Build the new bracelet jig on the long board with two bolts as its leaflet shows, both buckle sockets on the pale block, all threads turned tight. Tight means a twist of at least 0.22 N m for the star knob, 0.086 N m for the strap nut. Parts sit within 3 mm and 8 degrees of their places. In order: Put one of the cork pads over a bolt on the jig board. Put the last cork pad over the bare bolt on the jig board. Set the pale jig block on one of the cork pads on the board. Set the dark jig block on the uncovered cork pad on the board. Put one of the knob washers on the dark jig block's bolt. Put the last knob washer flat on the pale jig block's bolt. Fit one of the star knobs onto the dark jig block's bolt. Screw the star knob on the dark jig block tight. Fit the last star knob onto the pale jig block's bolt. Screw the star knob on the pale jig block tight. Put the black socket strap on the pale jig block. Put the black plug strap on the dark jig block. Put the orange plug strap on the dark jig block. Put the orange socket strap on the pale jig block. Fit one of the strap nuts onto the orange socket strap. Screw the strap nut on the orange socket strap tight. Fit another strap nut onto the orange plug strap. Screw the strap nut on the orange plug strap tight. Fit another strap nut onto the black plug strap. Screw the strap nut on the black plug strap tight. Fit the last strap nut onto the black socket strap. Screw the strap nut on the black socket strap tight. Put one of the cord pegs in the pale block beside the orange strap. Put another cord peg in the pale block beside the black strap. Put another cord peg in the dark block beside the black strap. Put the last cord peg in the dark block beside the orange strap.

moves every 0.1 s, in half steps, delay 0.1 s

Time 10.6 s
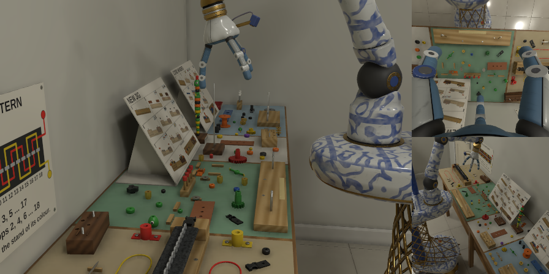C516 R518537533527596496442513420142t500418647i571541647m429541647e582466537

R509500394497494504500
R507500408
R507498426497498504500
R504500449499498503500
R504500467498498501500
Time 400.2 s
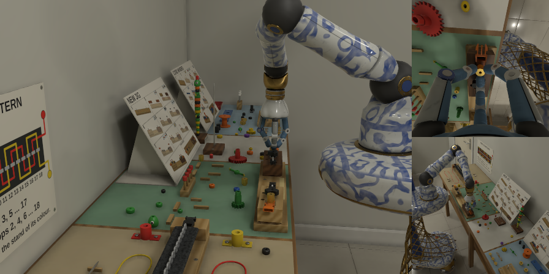C516 R554600595500600500585500447015t500484646i513508646m486508647e546498524

R502498499500426500500t500498500e511480510
R500498500500410500500
R500500500500398500500t500498501i502501501m498501501
R500500500500392500500i502501501e521470521
R500498500500390500500
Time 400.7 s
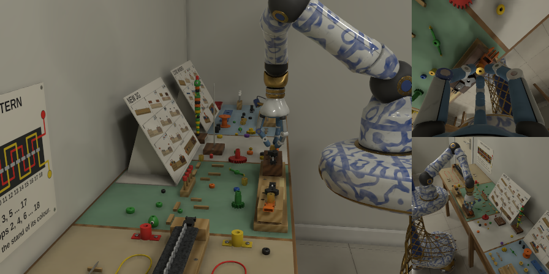C516 R554600595500600500597500525020t500482646i515509646m484509646e551490528

R499498498500392500500t500499500m499501500
R500500500500392500500t500499500i501500500
R500500500500392500500e525474524
R500498500500392500500
R500498500499392498500
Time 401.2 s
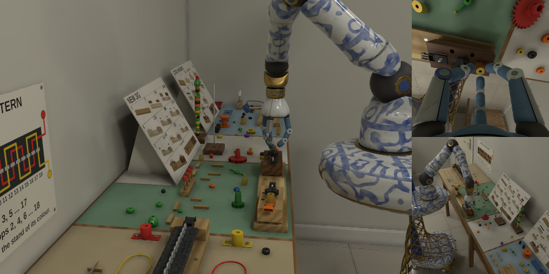C516 R554600595500600500527500596023t500480646i517510646m483510647e558482535

R500498500499392498500
R500500500500392500500e528478526
R500500500500392500500
R500500500500392500500
R500498500498390501500
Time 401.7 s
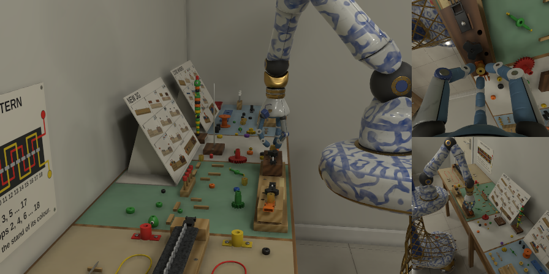C516 R554600595500600501429500571023t500480646i517510646m483510647e567476543

R500498500497394499500e523488525
R498500501500392500500
R499500498500392500500
R500498500500392500500
R500500500500392500500
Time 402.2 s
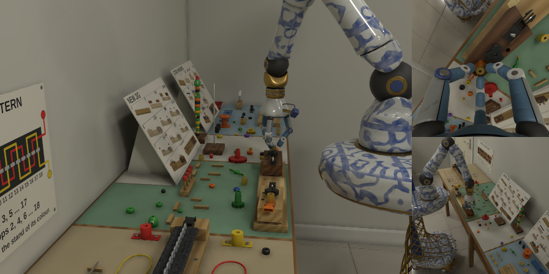C516 R554600595500600500403500474023t500480646i517510646m483510647e574472551

R500500500500392500500e518494520
R500504500500394500500
R499510498500400500500
R500508500500440500500
R500502500500480500500
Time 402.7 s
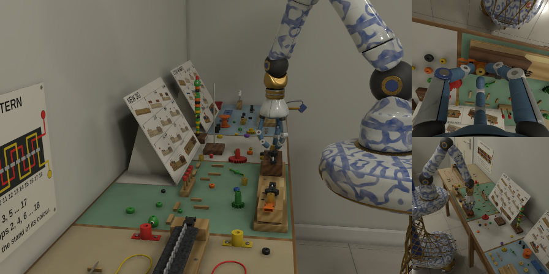C516 R554601595500600500466500406023t500480646i517510646m483510647e578471556

hold
hold
R502500499500504500500t500502500i498499500m502498500
R502500499500506500500t500505500i496498500m504497500
R500498500500514500500
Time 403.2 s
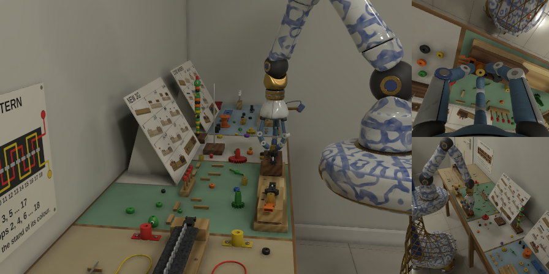C516 R554601595500600500469500405022t500481646i516509646m484509647e578471556

R501500502500528500500t500501500i499500500m501500500
R500500500500550500500t500503498i495497497m505497497
R500500500500572500500t500508496i489494494m511494493
R500500500500592500500t500512494i485491491m516491490e477506475
R500500500500602500500i486493492m514492492
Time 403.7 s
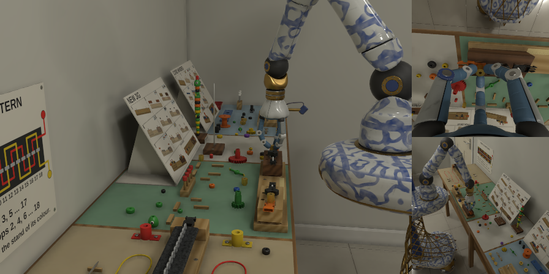C516 R554601595500600500429500430013t500485646i513507645m488508645e575472553

R500498500500606500500t500510495
R500498500500608500500
R500500500500608500500m513491492
R500498500500610500500e470514470
R500498500500608500500
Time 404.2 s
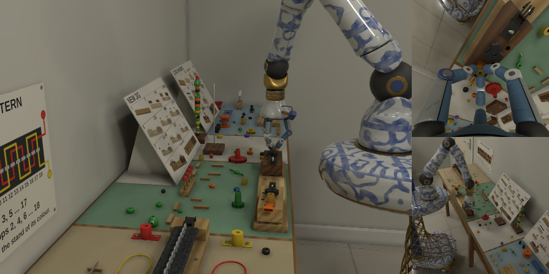C516 R554601595500600500403500526012t500486645i513507645m488507645e568475546

R500500500500608500500
R500498500500608500500
R500498500500610500500e469522468
R500500500500608500500
R500500500502608499500
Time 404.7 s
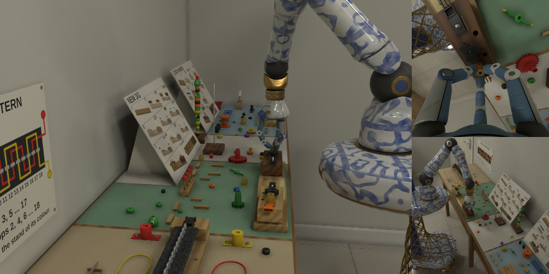C516 R554601595500600500475500597012t500486645i512507645m488507645e559481538

R502498499502608499500
R500498500500608500500e471530472
R500500500500608500500
R500500500500610500500
R500500500500610500500e476530478
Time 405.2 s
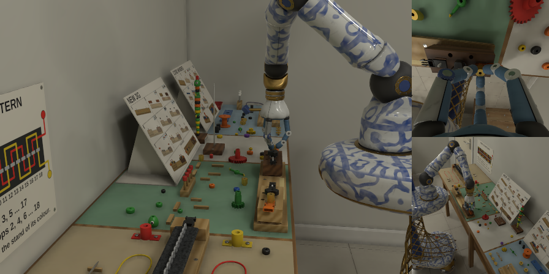C516 R554601595500600500571500570012t500486645i512507645m488507645e552489531

R500500500502608499500
R500498500502608499500e477534475
R503498501500610500500
R501500502500608500500m512491493
R500500500500600500500e483530484
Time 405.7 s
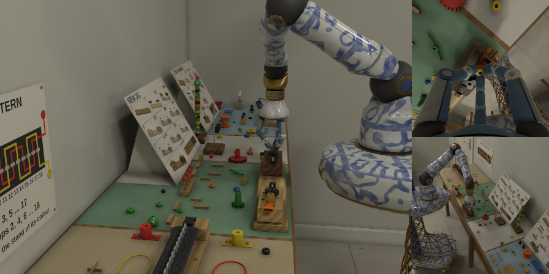C516 R554601595500600500596500473012t500486645i512507645m488507645e546497526

R500498500502562499500
R500498500502520499500
hold
hold
R501498502500498500500t500505498i493497497m507495497
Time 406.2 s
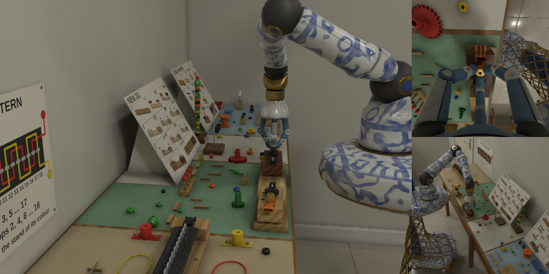C516 R554601595500600500579500439012t500486645i512507645m488507646e545500524

R501496502500494500500t500499500i499500500m501500500
R500492500500484500500i501500500m499500500
R500490500500470500500t500498500i502500500m499501500
R500492500500448500500i502501499m499501499
R500498500500426500500i501501500e512480512
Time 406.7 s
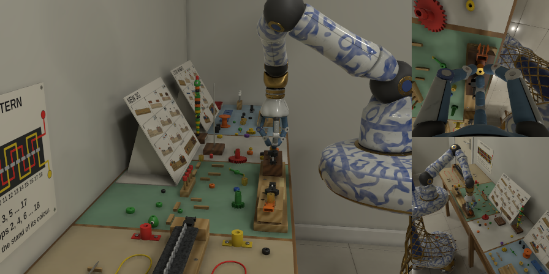C516 R554600595500600500592500461016t500484646i514508645m486508646e547497524

R500500500500408500500t500498500i502501500m498501500
R500500500500396500500t500498500i502501501
R502498499500392500500t500498501i503501501m498501501e521470521
R500498500500390500500t500498501i502501501
R500500500499392498500
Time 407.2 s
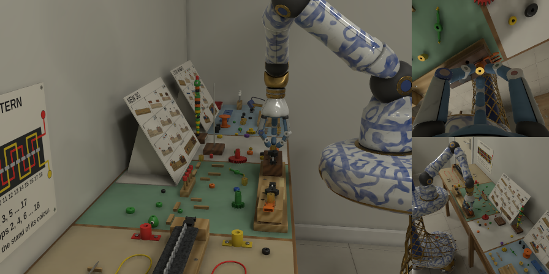C516 R554600595500600500584500555022t500481646i516509646m484509646e552488530

R500500500499392498500m499501500
R500498500500392500500e527472525
R500498500498392501500
R500500500498390501500
R500500500500390500500e528476526
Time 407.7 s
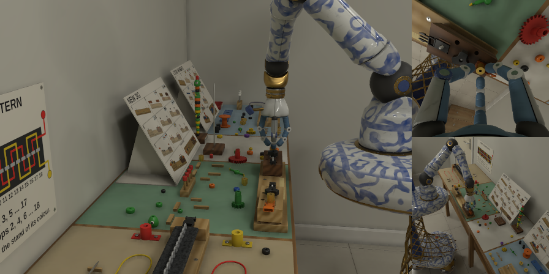C516 R554600595500600500494500600023t500480647i517509646m483510646e560480537

R500498500500392500500
R500498500500392500500
R500500500500390500500
R500500500500390500500e525486524
R500498500500392500500
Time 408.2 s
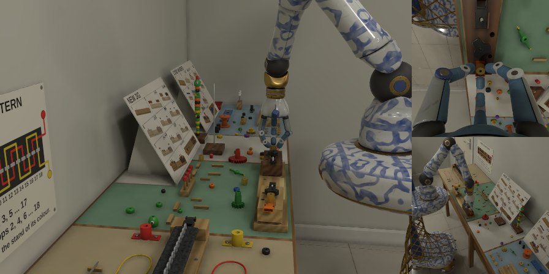C516 R554600595500600500410500543023t500480647i517509646m483510646e568475545

R500498500500392500500
R500500500499392498500
R500500500500392500500
R499500498500392500500
R500500500500392500500e518494518
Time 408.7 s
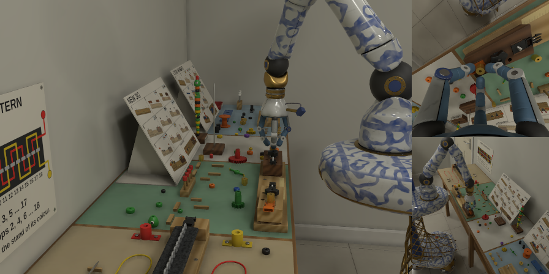C516 R554600595500600500418500443023t500480647i517509646m483510646e576472552

R500508500500392500500
R500514500500400500500
R500510500500438500500
R500502500500480500500
hold
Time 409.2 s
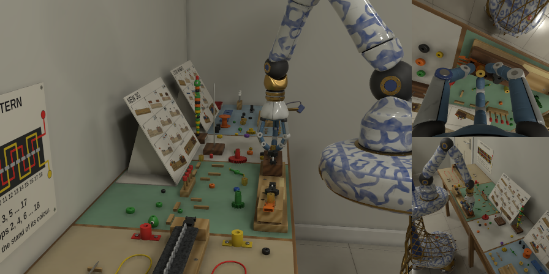C516 R554602595500600500473500404023t500480647i517509646m483510646e578472557

hold
R500500500500502500500t500503500i498499500m502499500
R500500500500506500500t500505500i496498500m504498500
R500500500500512500500t500505500
R500500500500518500500t500504500i496498500m504498500
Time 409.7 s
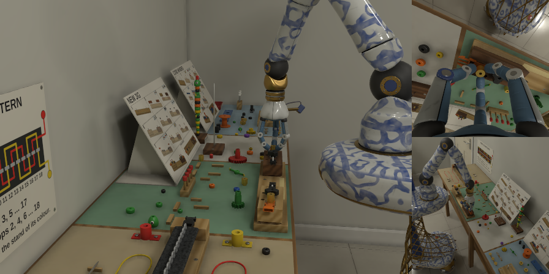C516 R554602595500600500469500405017t500484647i514508646m486509647e578472557

R500500500500532500500t500504498i495498498m505497498
R500500500500550500500t500511494i487493492m512492492
R500500500500570500500t500515491i481489487m518489487
R500500500500586500500t500516491i481489487m518489487e478506477
R500498500500598500500t500518490i478488485m521487485
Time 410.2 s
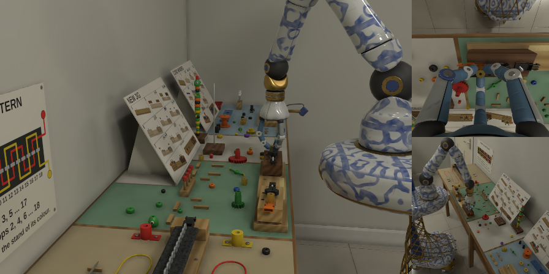C516 R554602595500600500424500436012t500486646i513507645m488507645e574473553

R500498500500608500500t500522487i473485480m525485481
R500498500500612500500t500522486i472485479m526484480
R500498500500612500500
R500498500500612500500t500522486e469514468
R500498500500612500500
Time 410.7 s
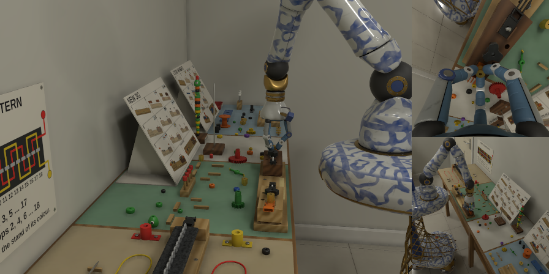C516 R554602595500600500407500536011t500487645i512507645m488507645e567476546

R500498500502614499500
R500498500502614499500m527485479
R500498500500614500500e469522468
R501498502500610500500
R501498502500590500500
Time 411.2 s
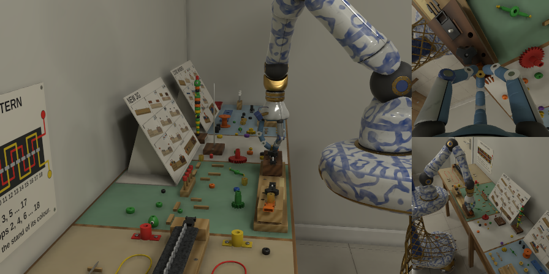C516 R554602595500600500488500599011t500487645i512507645m488507645e559482538

R501498502501570502500
R501498502500552500500
R501496502502538499500e488512484
R500496500502522499500
hold
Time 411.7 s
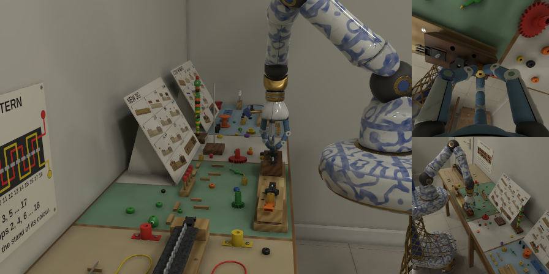C516 R554602595500600500534500594011t500487645i512506645m488507645e555485534

Rt500520488i475486482m525486482
Rt500515492i480490488m519489488
R501498502500500500500i480490487
R501498502500510500500
R501498502500518500500t500517491i479489486m520488487
R500498500500522500500t500519489i477487484m523487484
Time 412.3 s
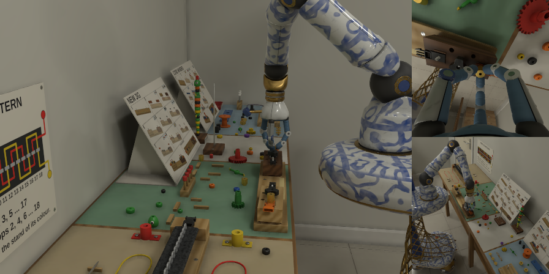C516 R554602595500600500540500592012t500486646i512507645m488507645e555485534

R500498500500524500500t500521487i475486481m525486481
R501498502500522500500t500520488i476487483m524487483
R501498502500522500500t500515492i482490488m518490489
R501498502500522500500t500516491i480490487m519489487
R501498502500522500500t500518489i477488484m522487484
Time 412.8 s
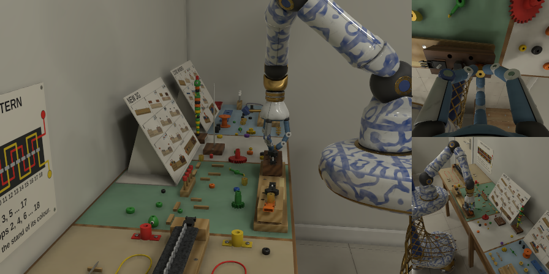C516 R554602595500600500559500581012t500486646i512506645m488507645e553487533

R501498502500524500500t500521488i475487482m524485482
R503498501500524500500t500522487i473486480m526485481
R503498501500522500500
R500498500500522500500m525485481e493510490
R500498500500524500500
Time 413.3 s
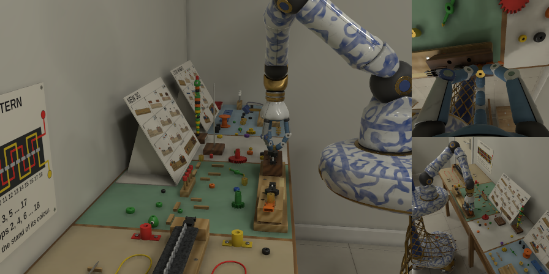C516 R554602595500600500575500566011t500487646i512506645m489508645e552489532

R501498502500524500500
R501498502500522500500
R503498501502522499500t500521487i473488481m524483482
R502498499502522499500
R502498499500522500500
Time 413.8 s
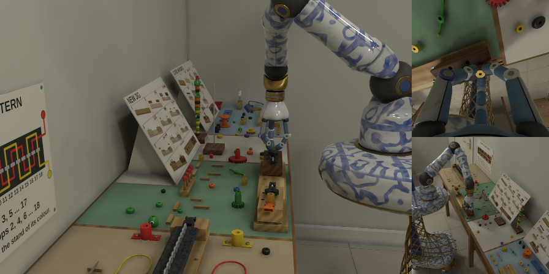C516 R554602595500600500588500548011t500487645i513504645m489509645e551491530

R503498501500522500500i473491481m523482481
R503498501500524500500
R502498499500524500500i472493482m522481482
R503498501500522500500
R503498501500522500500i471493481m522480481
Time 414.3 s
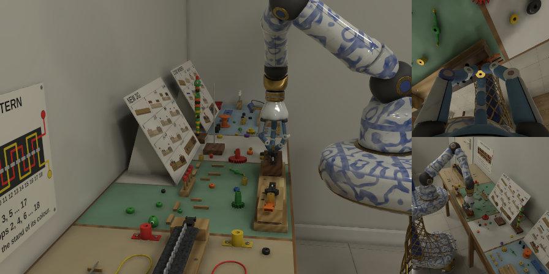C516 R554602595500600500596500528011t500487645i513504645m489509645e550492529

R502498499500522500500e492510493
R502498499500524500500
R502498499500524500500
R503498501500522500500
R502498499500520500500
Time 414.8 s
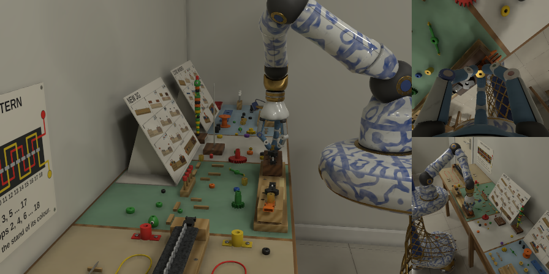C516 R554602595500600500600500507011t500487645i512505645m489509645e548494528

R502498499500514500500i471493481m522479481
hold
hold
R502498499500510500500
R502498499500520500500
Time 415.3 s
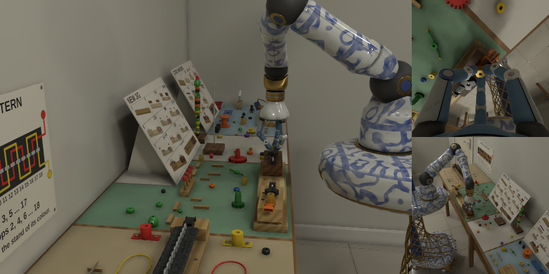C516 R554602595500600500600500498011t500487645i512506645m489508645e548495527

R502498499500522500500m522479481
R502498499500524500500
R502498499500524500500
R502498499500522500500
R502498499500522500500e494512492
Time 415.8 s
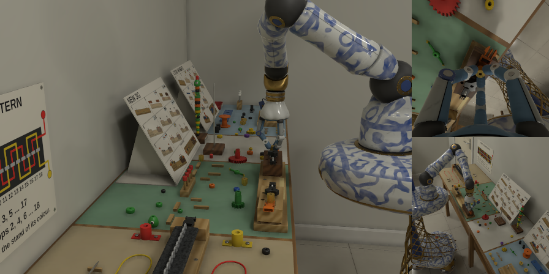C516 R554602595499600500597501477011t500487645i512506645m489508645e547496527

R502498499500522500500m521478480
R500498500500514500500
R500498500500506500500
hold
hold
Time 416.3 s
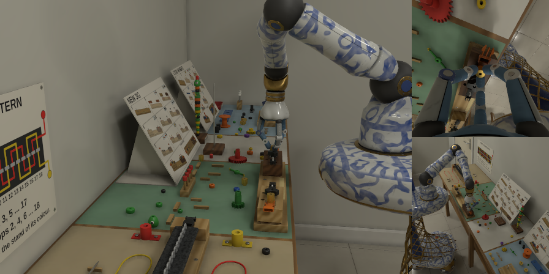C516 R554602595500600500594500467011t500487645i512506645m488507645e546498526

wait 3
R500496500
hold
hold
R500498500500512500500
R500498500500522500500
R500496500500524500500
R502496499500524500500
R500498500500524500500
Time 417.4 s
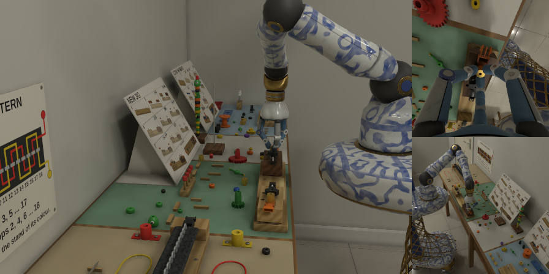C516 R554602595500600500589500454011t500487645i512506645m488507645e546499525

R500498500500524500500
R500498500500524500500
R500498500500522500500
R499498498500514500500
Rt500521487i471495481m522476479
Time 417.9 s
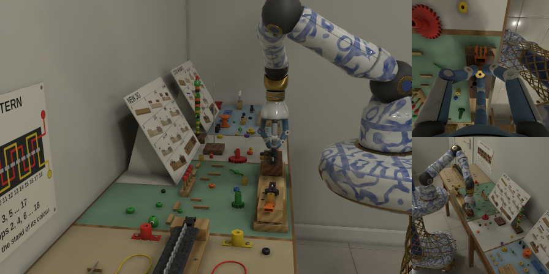C516 R554602596500600500578500437011t500487645i511504645m488509645e545500525

R499498498
hold
Rm521475479
R499498498500508500500
R499498498500518500500
R499498498500522500500t500522487i471496482m521474479
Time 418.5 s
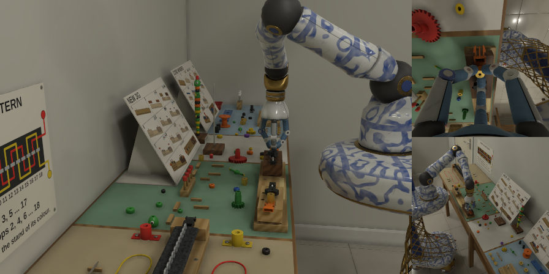C516 R554602596500600500573500432011t500487645i511504645m488509645e545500525

R499498498500522500500e494512492
R501498497500520500500t500521487i470496480m527480477
R501498488500520500500t500517489i476485481m522502489
R498498486500520500500t500513492i482487485m519505492
R495498485497518499500t500511494i484490489m517506494
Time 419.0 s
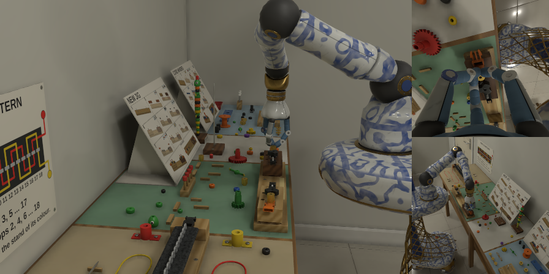C516 R555602597500600501558501418001t500494642i506501642m492490639e544502524

R496502487497512499500t500510495i486494491m516506495
Rt500510495i486495491m515506495
Rt500509496i488496493m515507496
Rt500507497i490498495m513508498
R496504487t500504498i493499497m507503499
R496502487498494501500t500501499i497499499m503502499
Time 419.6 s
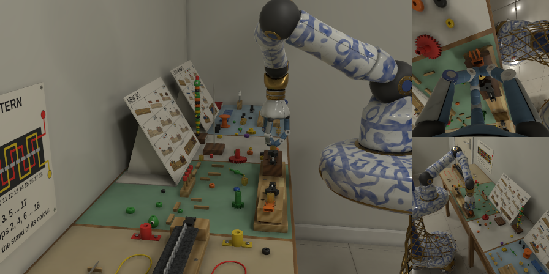C516 R554601597500600501553501415003t500493644i507500643m490491641e543503523

R496498487498490501500t500500499i500500499m499500500
R497496490497488499500t500499499i500501499
R498494492497486499500t500499499i500502499m498501499
R499490494498488501500t500498500i499503499m498502500
R501486497t500494501i502505500m496506501
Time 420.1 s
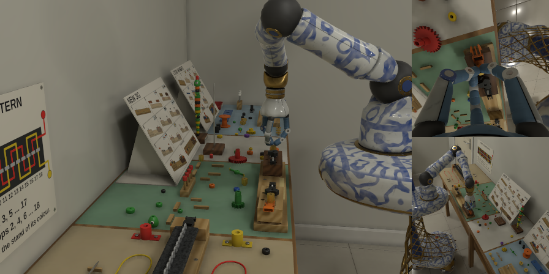C516 R554599595500600500561500421009t500490643i511501643m487491640e545500522

R500490500t500492502i505507502m495509504
Rt500492503m497513505
Rt500495502i505505503m497512504
Rt500497501m499510502
R500500500500498500500i502502501m499506501
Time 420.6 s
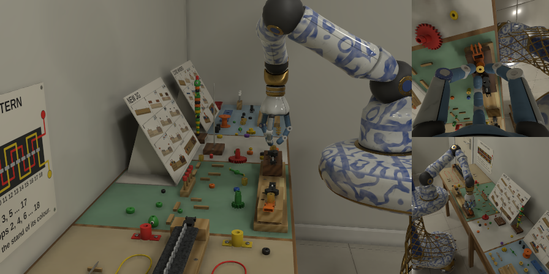C516 R554598595500600500562500421022t500481646i517509646m483506646e545500522

Rt500499500m500504501
R500490500t500497500i503502500m498503501
R500476500
R487476506500490500500
R462490518500472500500
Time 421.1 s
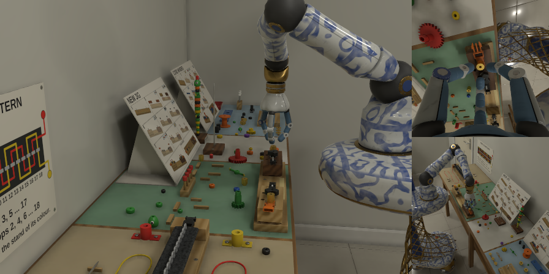C516 R553594596499600500565501424029t500478646i520511646m481511647e546498522

R436506528499452498500e487516519
R416514538500436500500e482526533
R407516542501428502500
R403516544501426502500
R403516542501426502500
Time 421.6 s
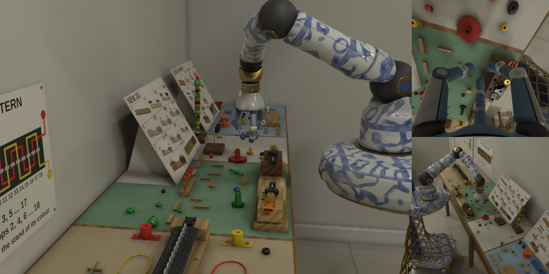C516 R530597606501600500596499473029t500477646i520511646m481511647e542504532

R403518542499426503500
R403518544499426503500e486542558
R403516544502428504500e486548560
R412516538502434504500e493546559
R425518534500442504500
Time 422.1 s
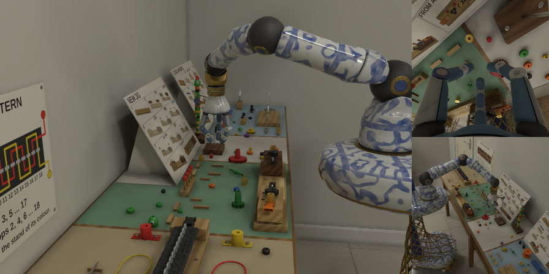C516 R504602618501600500591499540029t500477646i520511646m481511647e539516548

R449520522500460504500
R475522512502480504500
R493518503501494502500
hold
R500502500
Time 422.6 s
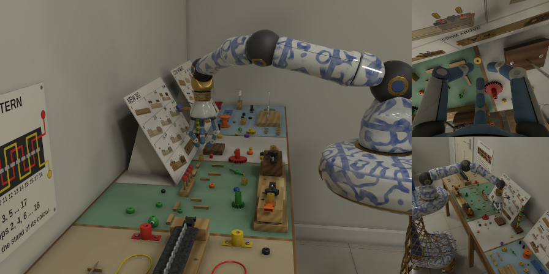C516 R497607621501600500582499557029t500477646i520511646m481511647e539522554

hold
hold
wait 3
R500494500500484500500
R500488500500466500500
R499488498500448500500
